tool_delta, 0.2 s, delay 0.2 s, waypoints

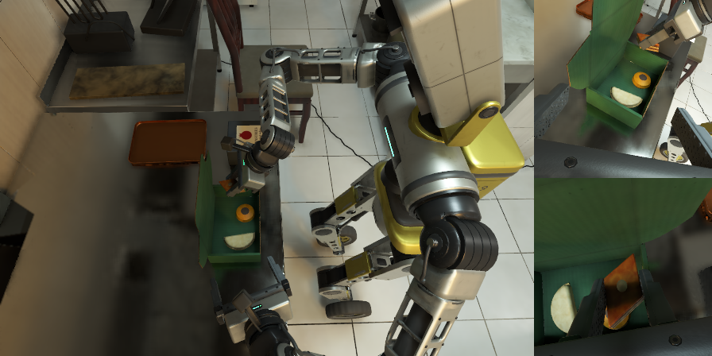R -82 730 407, -55 84 -5, -8 1 100, 35. L -37 646 157, -31 52 80, 93 0 37, 110. Base. Camera 846, 1 86 51, 100 -2 0

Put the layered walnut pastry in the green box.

R508441518497497503499 L500500500501500500500 B500500500
